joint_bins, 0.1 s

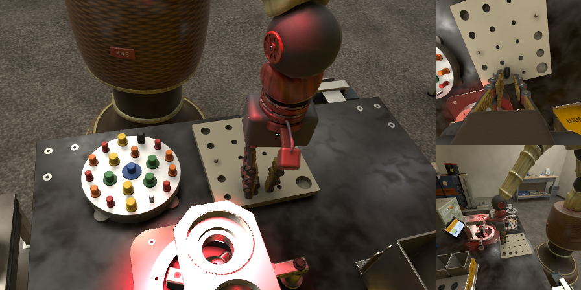R joints -33 31 33 77 0 38 -157, 562 341 45, 0 0 -100, -16 99 0, 24. Torso joints 143. Base. Camera 920 265 547, -65 0 -76, -10 99 8

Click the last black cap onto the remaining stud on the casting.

128 129 128 128 128 128 128 47 128 128 128 128
